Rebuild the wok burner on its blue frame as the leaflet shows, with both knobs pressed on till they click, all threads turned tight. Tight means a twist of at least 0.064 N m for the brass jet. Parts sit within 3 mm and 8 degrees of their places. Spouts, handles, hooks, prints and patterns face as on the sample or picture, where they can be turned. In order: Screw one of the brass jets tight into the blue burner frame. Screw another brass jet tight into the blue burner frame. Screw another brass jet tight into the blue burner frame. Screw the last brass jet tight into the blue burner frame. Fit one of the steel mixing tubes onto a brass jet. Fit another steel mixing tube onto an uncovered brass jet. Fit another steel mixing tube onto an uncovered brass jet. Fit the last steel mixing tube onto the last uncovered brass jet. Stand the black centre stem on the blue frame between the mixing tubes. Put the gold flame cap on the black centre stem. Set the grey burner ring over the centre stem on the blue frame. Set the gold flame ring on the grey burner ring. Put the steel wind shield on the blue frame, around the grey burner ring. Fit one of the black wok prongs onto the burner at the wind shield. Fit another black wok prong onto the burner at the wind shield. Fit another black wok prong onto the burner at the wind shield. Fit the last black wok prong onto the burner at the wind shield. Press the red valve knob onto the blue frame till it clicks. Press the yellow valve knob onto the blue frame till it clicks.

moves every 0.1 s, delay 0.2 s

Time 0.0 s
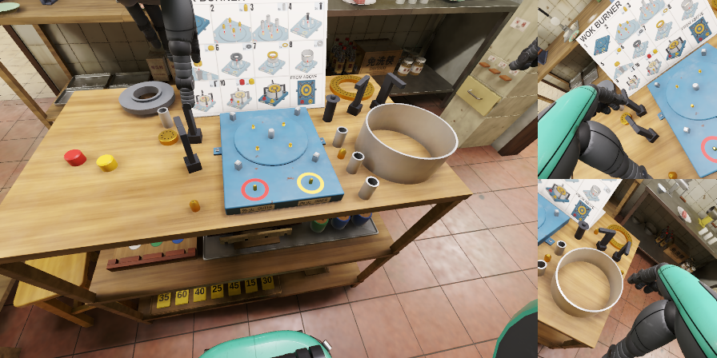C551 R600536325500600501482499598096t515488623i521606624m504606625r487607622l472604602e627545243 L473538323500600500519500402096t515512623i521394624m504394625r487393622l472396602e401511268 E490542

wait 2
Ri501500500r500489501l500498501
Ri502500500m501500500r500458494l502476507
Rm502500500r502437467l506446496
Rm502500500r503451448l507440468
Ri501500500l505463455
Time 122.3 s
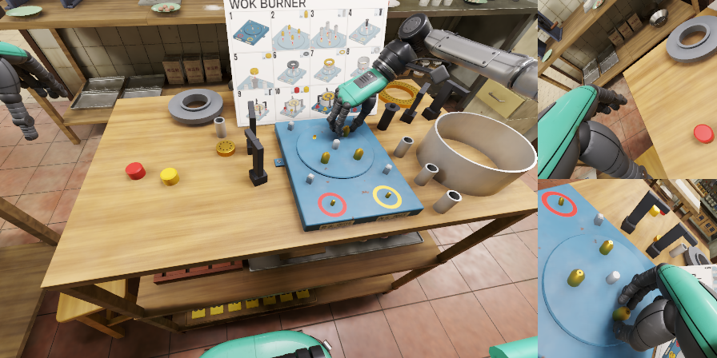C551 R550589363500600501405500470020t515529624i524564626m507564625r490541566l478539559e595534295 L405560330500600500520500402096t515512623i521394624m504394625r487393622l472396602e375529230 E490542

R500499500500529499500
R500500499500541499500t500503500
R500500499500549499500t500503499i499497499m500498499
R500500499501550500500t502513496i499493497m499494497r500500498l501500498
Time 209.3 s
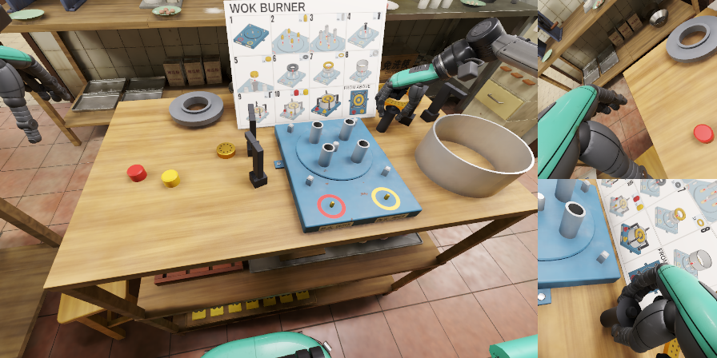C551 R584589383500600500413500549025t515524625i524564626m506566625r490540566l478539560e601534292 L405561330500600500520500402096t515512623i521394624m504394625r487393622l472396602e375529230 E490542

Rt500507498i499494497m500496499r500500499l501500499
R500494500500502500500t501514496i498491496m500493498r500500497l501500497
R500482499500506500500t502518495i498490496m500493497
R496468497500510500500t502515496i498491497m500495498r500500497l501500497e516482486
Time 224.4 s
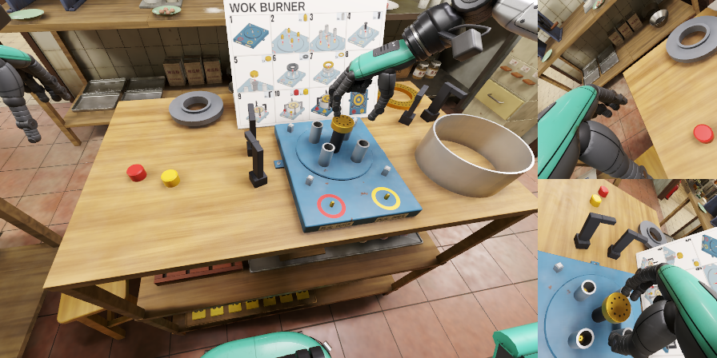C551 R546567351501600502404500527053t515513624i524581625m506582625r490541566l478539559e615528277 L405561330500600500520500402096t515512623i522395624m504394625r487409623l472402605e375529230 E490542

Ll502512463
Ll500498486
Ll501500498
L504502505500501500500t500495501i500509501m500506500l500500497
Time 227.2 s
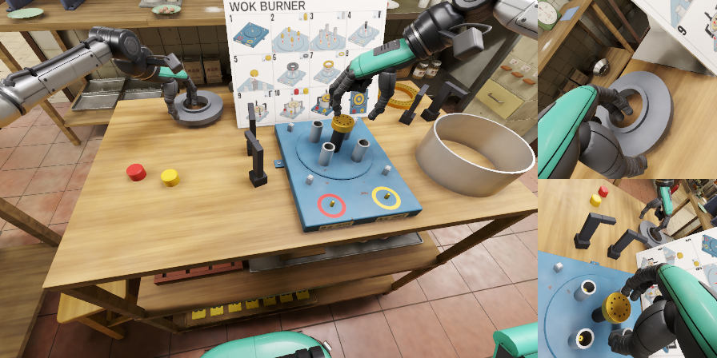C551 R546567351501600502404500527053t515513624i524581625m506582625r490541566l478539559e615528277 L442592383500600500468500405058t515490624i524417625m506416625r490460566l479461559e414541279 E490542

L500508499
hold
hold
L500500500
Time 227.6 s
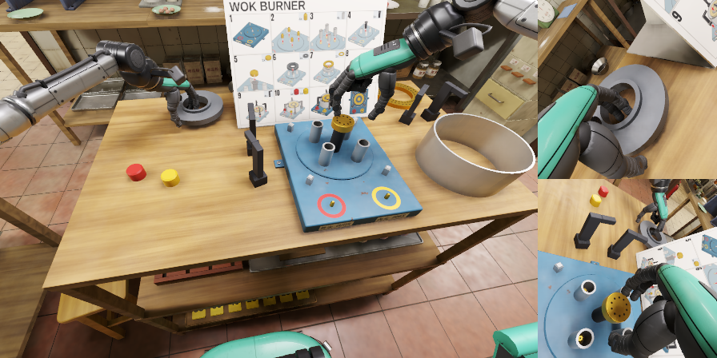C551 R546567351501600502404500527053t515513624i524581625m506582625r490541566l478539559e615528277 L442598382500600500468500405058t515490624i524417625m506416625r490460566l479461559e415544278 E490542

hold
hold
L500499500t500495500i500505500m501505500
hold
Lt500495500i500505500m500505500
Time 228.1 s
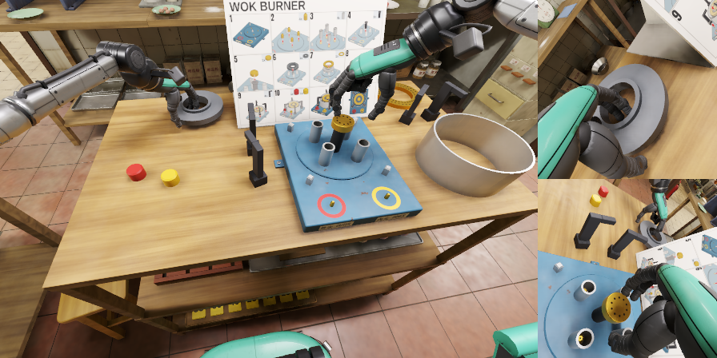C551 R546567351501600502404500527053t515513624i524581625m506582625r490541566l478539559e615528277 L442598383500600500468500405058t515490624i524417625m506416625r490460566l479461559e415544278 E490542

Lt500496500i500505500m500505500
Lt500496500i500505500m500505500
Lt500496500i500505500m500505500
Lt500496500i500505500m500505500
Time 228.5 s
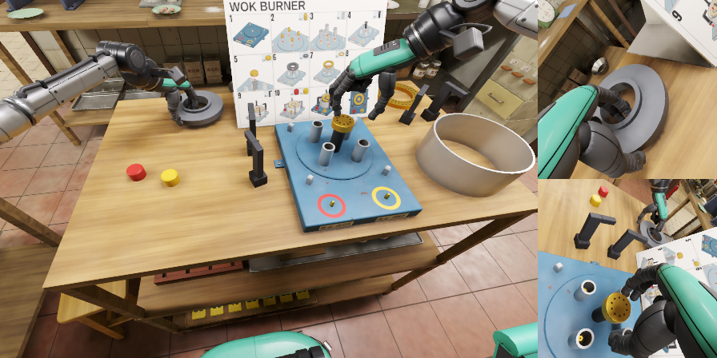C551 R546567351501600502404500527053t515513624i524581625m506582625r490541566l478539559e615528277 L442598383500600500468500405045t515483624i524424625m506424625r490460566l479461559e415544279 E490542

Lt500501500i499500500m500505500
Lt500495499i500502499m500502499r500500499
Lt500489498i500505499m500504498r500500497l500500498
Ll501500497
Lr500500497
L498499495i499506500m499505499r500500497l501499497
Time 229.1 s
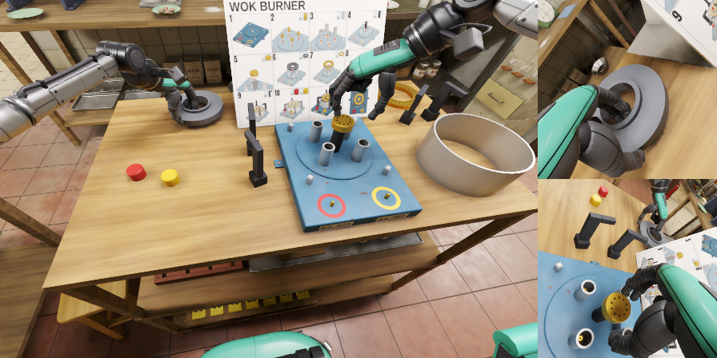C551 R546567351501600502404500527053t515513624i524581625m506582625r490541566l478539559e615528277 L442598383500600500468500405040t515481624i524427625m507427625r490460565l478461559e415544278 E490542

L494499488i499506499r500500497e482497491
L491500481t500491499m499507499r500500497l500500498
L488500476t500491498i499510498m500509497r500500497l500500498
L488500474t501490498m500510497l500500498
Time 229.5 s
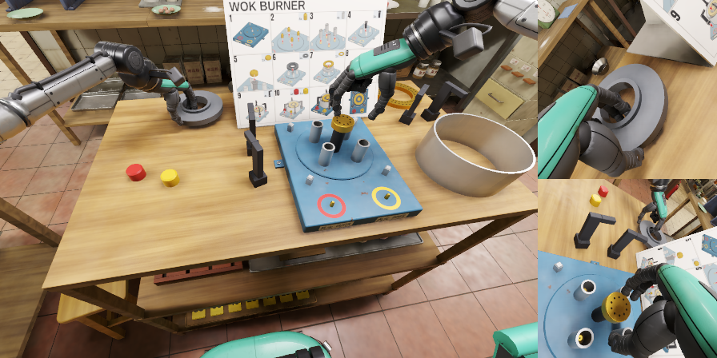C551 R546567351501600501404500527053t515513624i524581625m506582625r490541566l478539559e615528277 L441598381500600500468500405039t515479624i524425626m506425626r490460561l479460555e412544277 E490542

L487500474t501489498i499511498m500511497r500499498l500499498
L488500475l500499498
L488500476r499499499
L488499476r499499499l500499499
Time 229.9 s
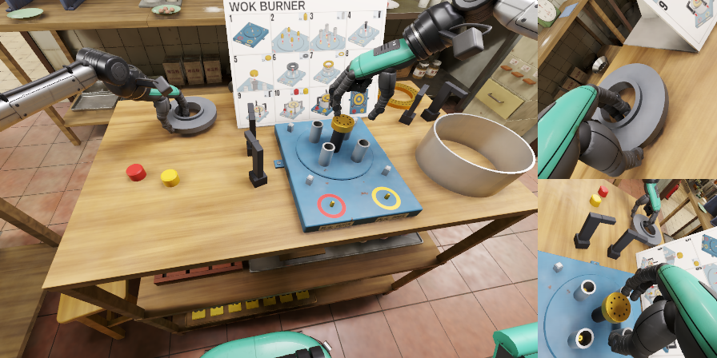C551 R546567351501600501404500527053t515513624i524581625m506582625r490541566l478539559e615528277 L437598372500600501468501405038t515479624i524426626m507426626r491460558l479460553e402544270 E490542

L487500475
L487500475
L487500475i499510498r500499499
L488500476
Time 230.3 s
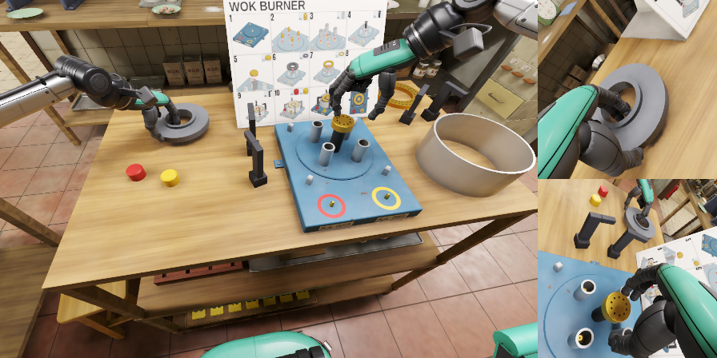C551 R546567351501600501404500527053t515513624i524581625m506582625r490541566l478539559e615528277 L433598363500600500468500405038t515479624i524426626m507426626r490459557l478459551e393544262 E490542

L489500478
L491500483
L495500490
hold
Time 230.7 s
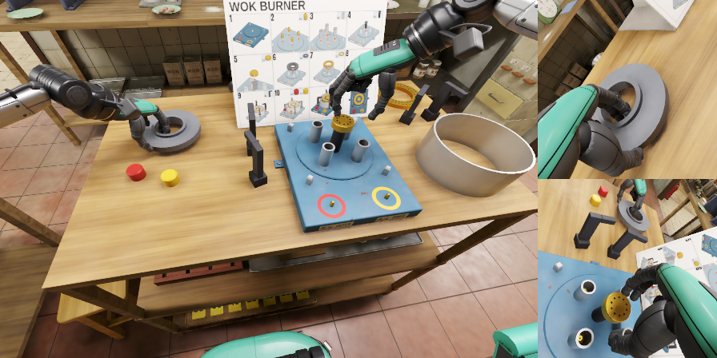C551 R546567351501600501404500527053t515513624i524581625m506582625r490541566l478539559e615528277 L429598355500600500468501405038t515479624i523426625m507426626r490458556l478458551e387543255 E490542

hold
L499499498
hold
Le501507498
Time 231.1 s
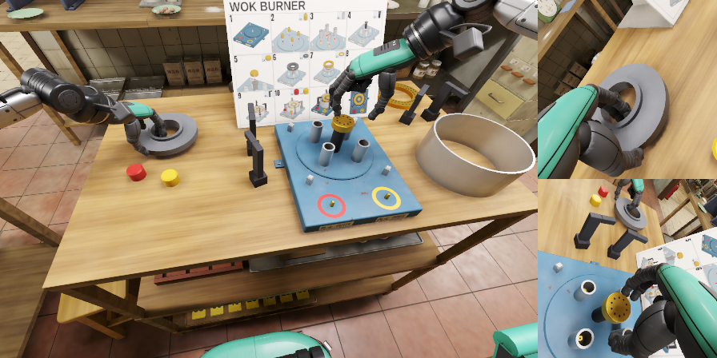C551 R546567351501600502404500527053t515513624i524581625m506582625r490541566l478539559e615528277 L428598352500600500468500405038t515479624i523427625m507426626r490458556l478458551e386543253 E490542

Le503518497
Lt502490499i500507499m499508498r500499499e505526497
Lt502492499i500505499m499506498e507529497
Le510529497
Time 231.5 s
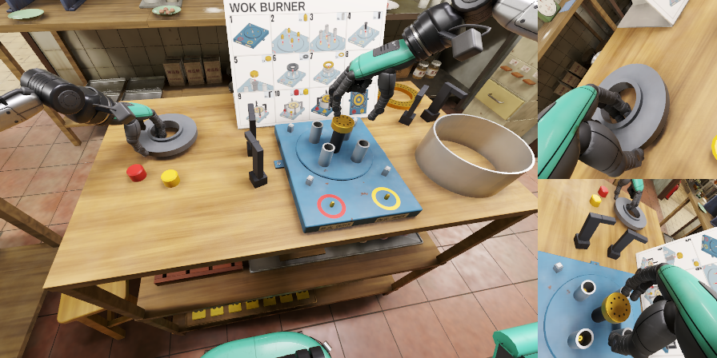C551 R546567351501600502404500527053t515513624i524581625m506582625r490541566l478539559e615528277 L428598352500600500468500405038t515480624i523427625m507427626r490458556l478458551e387547252 E490542

L499499500t502491498e512529497
Lt502490498e514530498
Lt502488498i499506499m499507498e517531499
Lt502487498i499507499e520530499
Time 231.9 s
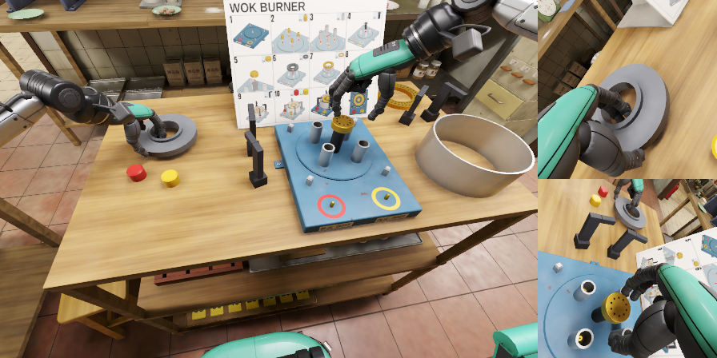C551 R546567351501600502404500527053t515513624i524581625m506582625r490541566l478539559e615528277 L428599352500600499468500405039t515481624i524427625m506427625r490457556l478458551e390558251 E490542

Lt502486498m499508498e523530500
L499499500e526529501
Le529528502
Le531526503
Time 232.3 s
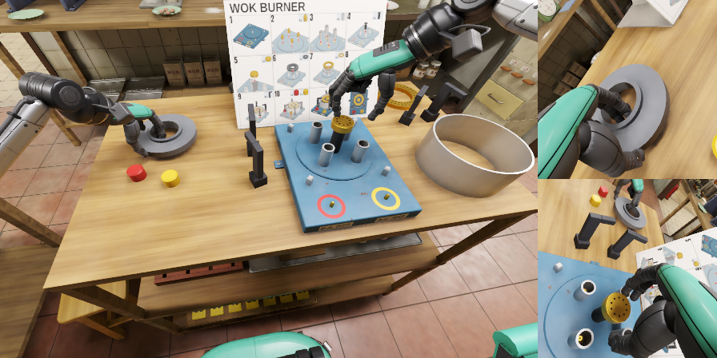C551 R546567351501600502404500527053t515513624i524581625m506582625r490541566l478539559e615528277 L428598352500600500468500405038t515481624i523428625m506427625r490457556l478458551e398571252 E490542

Le534524504
L499499500e537521505
L499500500e533515505
Le519508502
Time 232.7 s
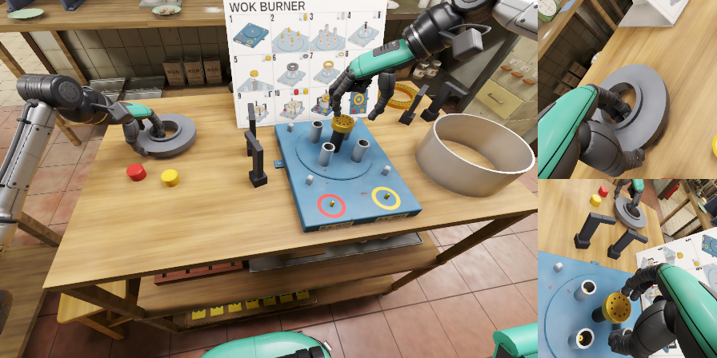C551 R546567351501600502404501527053t515513624i524581625m506582625r490541566l478539559e615528277 L428598352500600500468500405038t515481624i523428625m506427625r490457556l478458551e411581253 E490542

hold
L500500500500499500500
hold
hold
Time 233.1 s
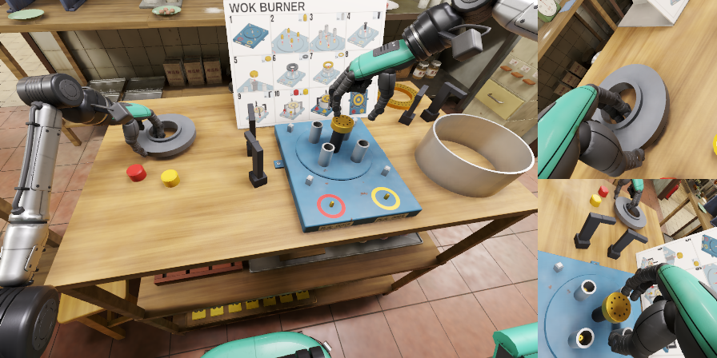C551 R546567351501600502404500527053t515513624i524581625m506582625r490541566l478539559e615528277 L428598352500600500468500405038t515481624i523428625m506427626r490457556l478458551e419585255 E490542

Lt501490498i500505499m500505498
Lt500497500i500501500m500502500
Lt500501500i500499500m500499500
L500498499501499501500t500501500i500499500m500499500
L500488498504494502500t500502500i500498500m500498500
L502477494507489505500t500502500i500498500m500498500
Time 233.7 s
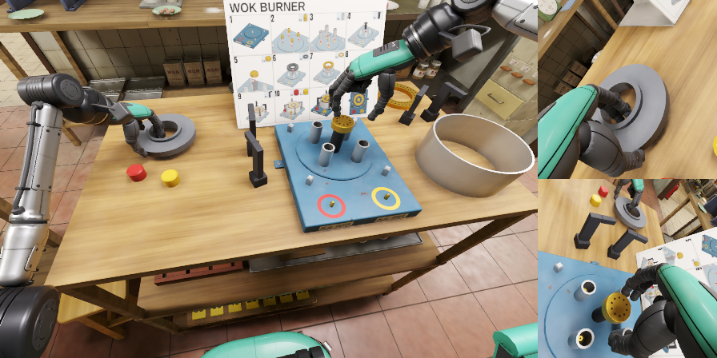C551 R546567351501600502404500527053t515513624i524581625m506582625r490541566l478539559e615528277 L428598352500600500468500405040t515482625i523427626m506427626r490457556l478458551e419585255 E490542

L506474480510482508500t500506500i500494500m500494500r500501502l500501501
L511479464513476510500t500507500i500492500m500491499r500501504l500501504
L515489452515473511500m500493500r500502507l500501503
L518497446515473512500m500497500l501501505
